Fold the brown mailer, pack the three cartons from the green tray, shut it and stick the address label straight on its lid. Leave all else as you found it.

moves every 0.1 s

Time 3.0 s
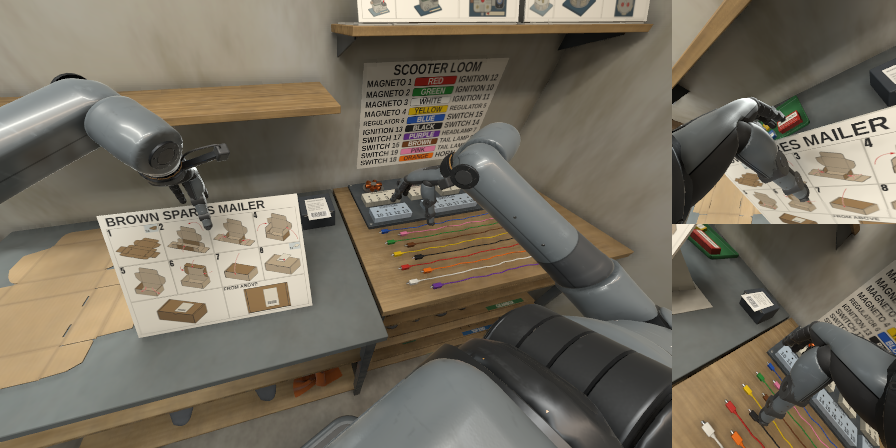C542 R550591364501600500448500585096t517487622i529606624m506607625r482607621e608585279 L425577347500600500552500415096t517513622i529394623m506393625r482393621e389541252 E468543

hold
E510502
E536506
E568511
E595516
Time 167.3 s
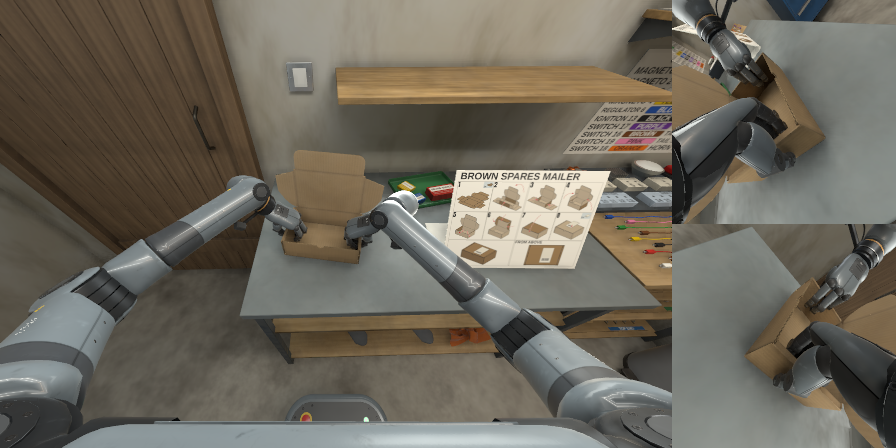C548 R519648361509598518401507514004t516533624i524554624m506554623r486543554e583607277 L461644369491598518401489508021t516470623i525432624m506432623r486457557e402587287 E500548

L507508502501501518500t500500499i500497500m500497500
L507508501501501517500t500507500i501493500m500493501r500501504
L507507501501501515500t501508501i501492501r500502506
L504505502501500510500t501508501i501493501r500502507
Lm500498501r500501505
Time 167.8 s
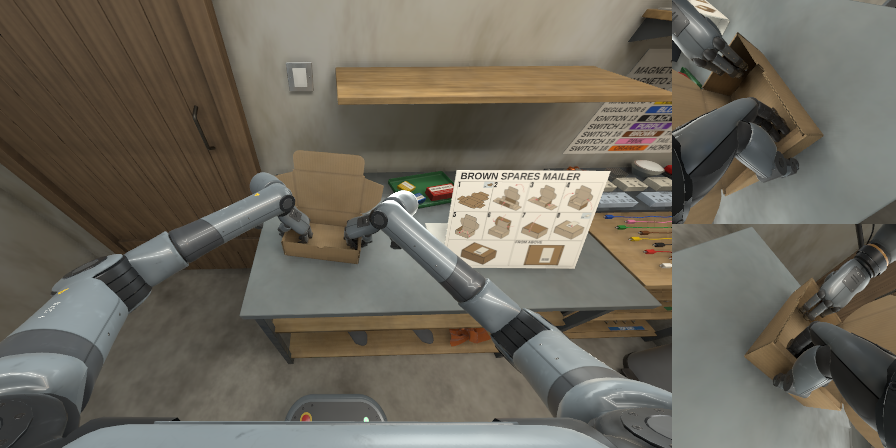C548 R518648361509598518401507514004t516533624i524554624m506554623r486543554e583607277 L462646369467592520407465509041t517481623i526423625m506425624r487460564e406585293 E500548

Lt500501500i500501500r500500504
Lt500495500
L501502502t501485498i500506499m500505499r500500499
Lt502474494i499512498m500512497r500500497
L501502502499500499500t504465488i499518496m500517494
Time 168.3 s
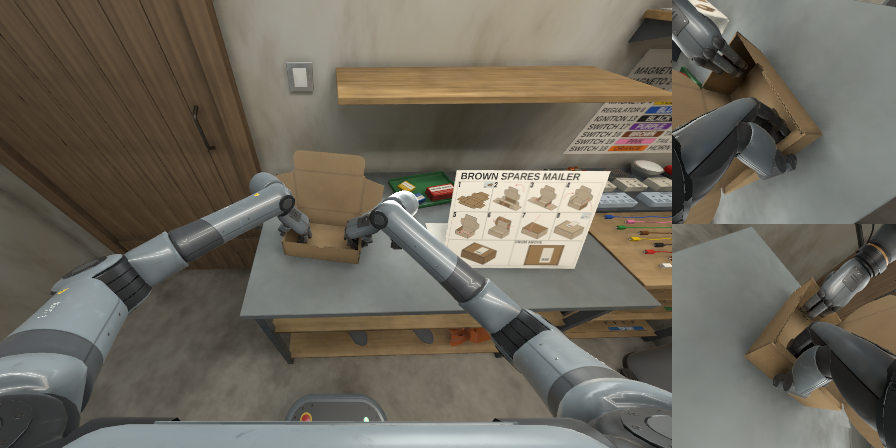C548 R519648361509598518401507514004t516533624i524554624m506554623r486543554e583607277 L462646369468592520406466508028t517472622i526428624m506428624r487460564e407585293 E500548

L502502501i499516496m500516494r500500497
L502502501t503469488i499516496m500517494r500500497
L502501501500500499500t503470488r500500497
L502500501500500498500t504470487i499511497m500512497r500500497
L503500502499500497500t504469487i499509498r500500497
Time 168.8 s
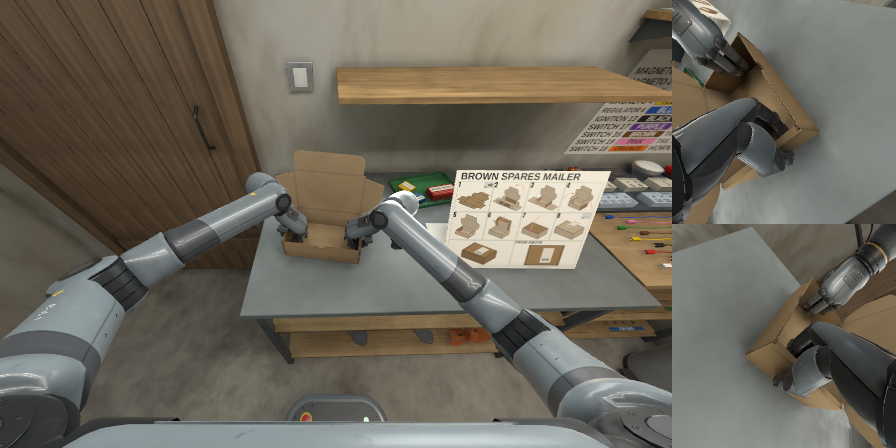C548 R519648361509598518401507514004t516533624i524554624m506554623r486543554e583607277 L461646369470593520406467509009t516466622i525441622m506441621r487458560e405585292 E500548

L501500502499500497500t505469486r500499498
L501499502500501496500i500506498r500499498
L500499502500501496500r500500498
L500500502499500496500t504471486
L501501502499499497500r500501499
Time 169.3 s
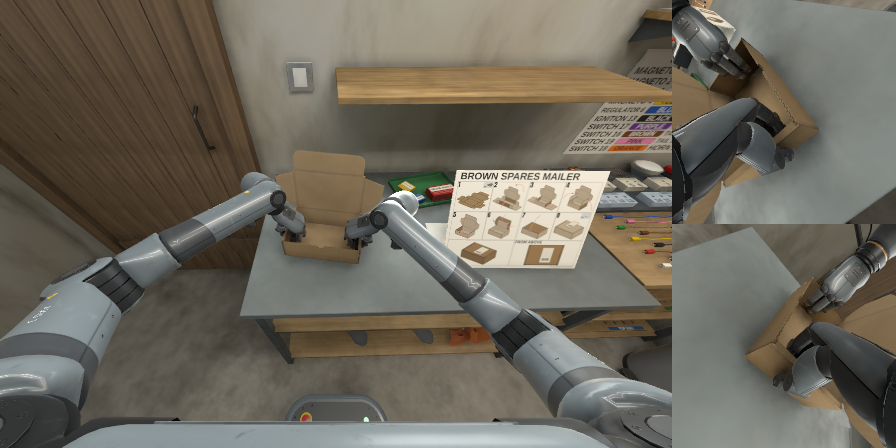C548 R519648361509598518401507514004t516533624i524554624m506554623r486543554e583607277 L460645369474594520405472511005t517463621i525442622m506442621r486456557e404585291 E500548

L501501502t504469485i499510497m500510497
L501500502499499498500
hold
hold
L500505502499499495500t504471487i499509497m500508496
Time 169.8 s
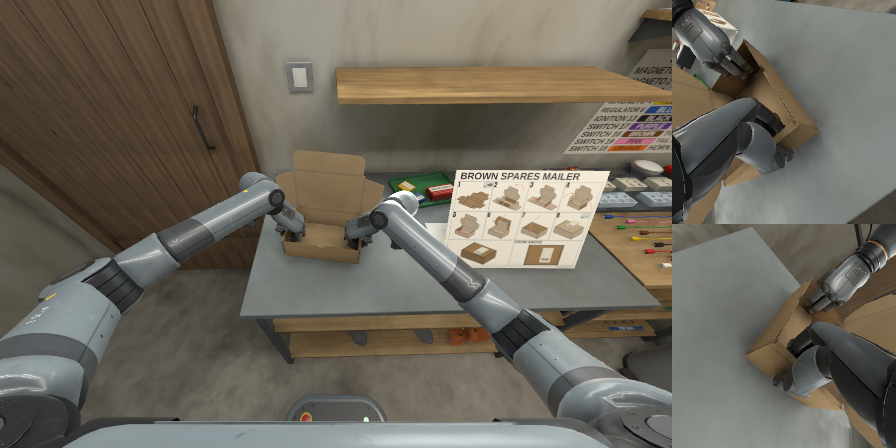C548 R519648361509598518401507514004t516533624i524554624m506554623r486543554e583607277 L460645369476595520404474510005t517463622i525442623m506442622r486456557e404585291 E500548

L498508502499499491500t503475489i500506498m500506497
L498511502499499491500t502478491i500504498m500504498
L497514502498499492500t502479492i500503499m500503499
L496519502498499493500t502480492i500501499m500501499
L495523502t502480493i500502500m500502499
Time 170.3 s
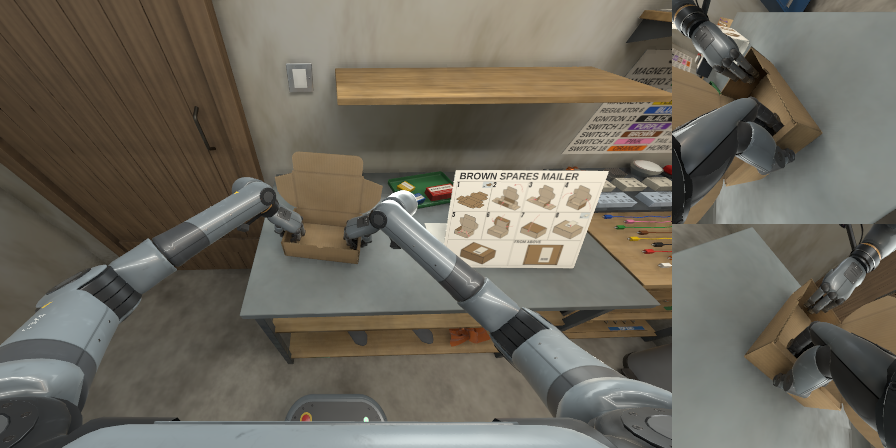C547 R518648362509598518401507514005t516533624i524555624m506554623r486543555e582607279 L460647370488597521402485511006t517466623i524443622m506443622r486456557e402587290 E500548

L494523502497498497500t502481493
Li500501500
Lt502481494m500501500
L493522501
R503514499t503519494 L494520501t502481494m500499500
R502507500498501501500t503520493i500495498 L496510501497499499500
R500500502499500501500m500495498 L499500502499499500500
